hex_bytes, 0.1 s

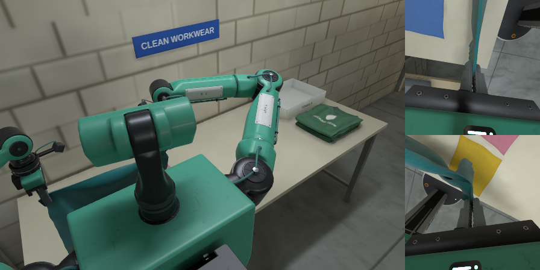R -155 580 769, -1 100 0, 29 1 96, 5. L -498 585 529, 1 100 0, 57 -1 -82, 3. Base. Camera 1025, -3 58 81, 100 5 0

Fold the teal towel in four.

7FC805801800800800FC48078007FF800800800FE980077B802
